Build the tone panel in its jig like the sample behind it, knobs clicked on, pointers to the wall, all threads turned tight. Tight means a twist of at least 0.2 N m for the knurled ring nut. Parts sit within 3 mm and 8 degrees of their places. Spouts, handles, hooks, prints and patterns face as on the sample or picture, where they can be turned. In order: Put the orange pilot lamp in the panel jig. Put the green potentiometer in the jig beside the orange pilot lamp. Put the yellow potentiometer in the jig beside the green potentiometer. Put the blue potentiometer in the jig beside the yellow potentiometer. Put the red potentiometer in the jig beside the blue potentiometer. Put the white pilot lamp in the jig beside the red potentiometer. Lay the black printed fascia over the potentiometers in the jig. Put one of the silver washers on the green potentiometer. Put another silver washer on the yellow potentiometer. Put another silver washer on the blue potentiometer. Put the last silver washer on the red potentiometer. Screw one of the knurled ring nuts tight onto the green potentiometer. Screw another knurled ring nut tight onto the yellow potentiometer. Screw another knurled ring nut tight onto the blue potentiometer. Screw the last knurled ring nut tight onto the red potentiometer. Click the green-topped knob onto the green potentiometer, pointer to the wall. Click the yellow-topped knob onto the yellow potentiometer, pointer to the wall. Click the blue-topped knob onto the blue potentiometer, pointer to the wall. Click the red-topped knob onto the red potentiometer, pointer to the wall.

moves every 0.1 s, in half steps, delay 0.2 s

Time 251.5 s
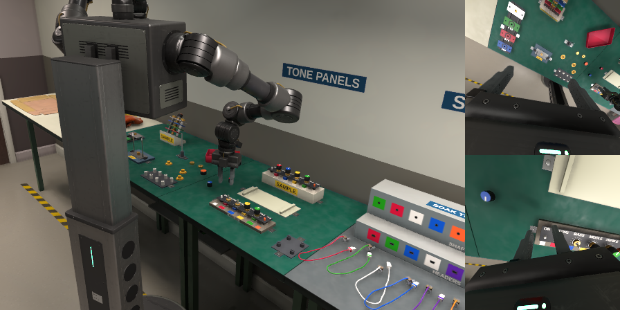C522 R499674607500600500594500467037e550585582 L393565724500600500589500454110e350489679

R445520589502492501500
R456524570502492501500
R468524548500492500500e454504538
R482522527500492500500
R492516514
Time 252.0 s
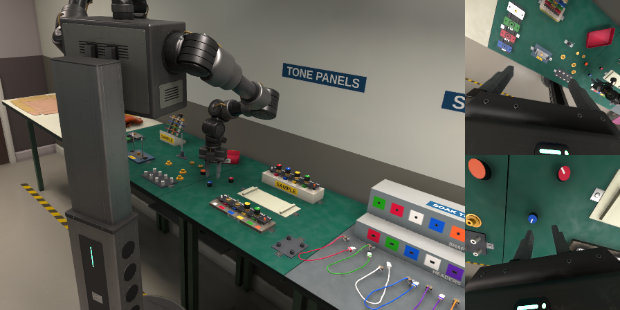C522 R485679630500600499597500475037e533589599 L393565724500600500589500454110e350489679

R499512504
hold
R501502498501498498500
hold
hold
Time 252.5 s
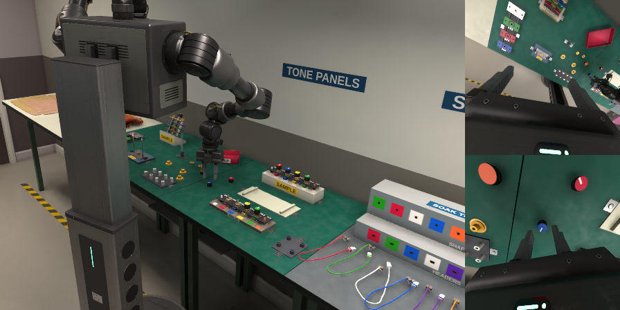C522 R483683634500600499598500478037e528590602 L393565724500600500589500454110e350489679

R500500500
hold
hold
R500510500
R499520502
R497530500
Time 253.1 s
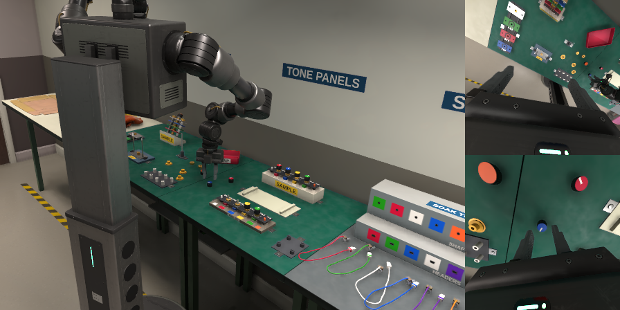C522 R483683634500600500598500479037e528590602 L393565724500600500589500454110e350489679

R499532502502500501500
R500526500
R501516498
R498508499
R500504500
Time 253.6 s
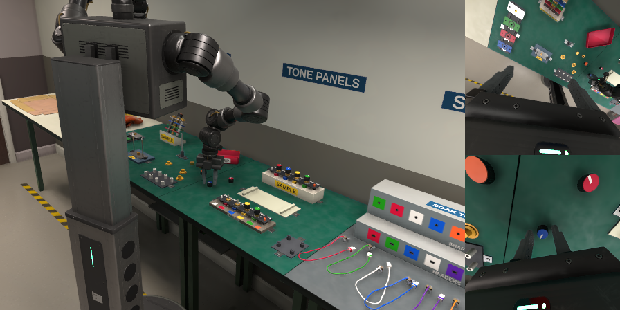C522 R482690634500600500598500479037e526593601 L393565724500600500589500454110e350489679

hold
hold
R500500500500500500463
hold
hold
hold
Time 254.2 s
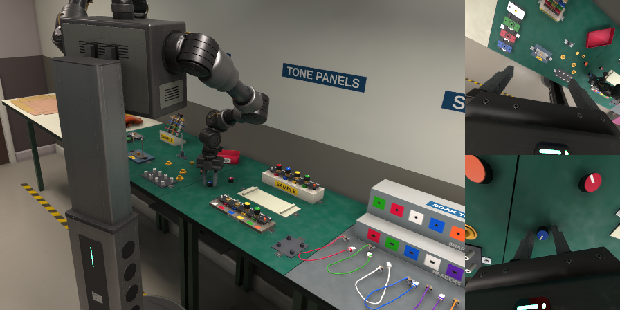C522 R482691634500600500598500479037e526594601 L393565724500600500589500454110e350489679

hold
hold
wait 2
R500490500
R500480497
R504468491500494500500
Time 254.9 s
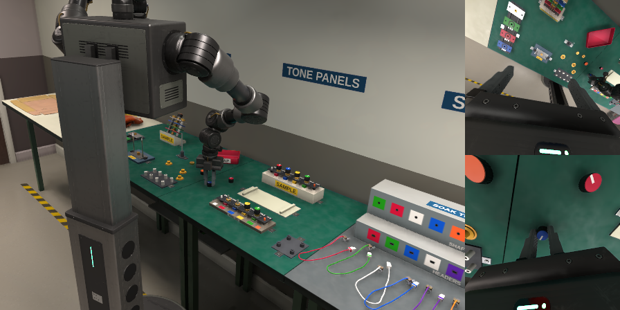C522 R482691634500600500598500479022e526594601 L393565724500600500589500454110e350489679

R511462479500482500500
R522458461499458502500
R531458446499432502500e554460486
R538464434500408500500e557456481
R542470426500392500500e558458474
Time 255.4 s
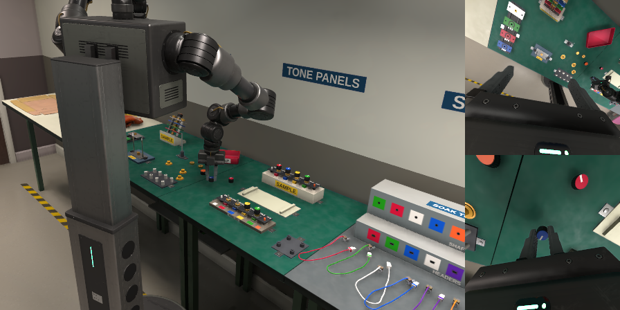C522 R485682629500600500600500500022e532590600 L393565724500600500589500454110e350489679

R544476423498386499500e556464467
R542478422498384499500e555466461
R542478422500384500500e553466457
R544478423500386500500
R544480423500386500500
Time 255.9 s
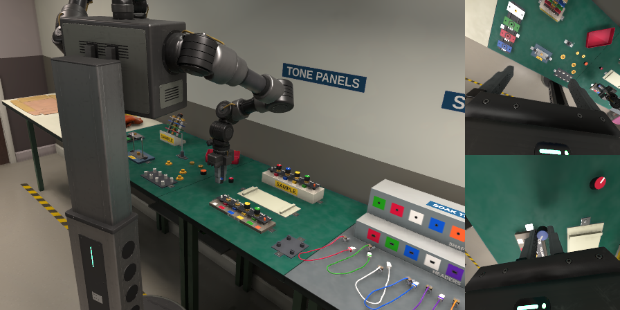C522 R496675610500600500558500582022e547579592 L393565724500600500589500454110e350489679

R543480424500386500500
R542482422500382500500e543468440
R539486426500384500500e540472438
R533492440500386500500
R529500449498384499500
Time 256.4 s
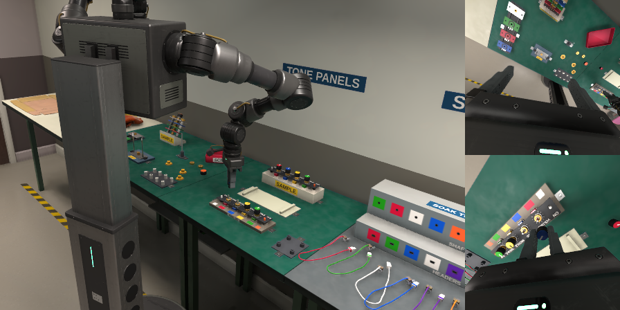C522 R507670590500600500461499592022e560571578 L394565724500600500589500454110e350489679

R520508465500390500500
R511512479500402500500
R504510491500428500500
R502506497500452500500e499498502
R500504500500476500500
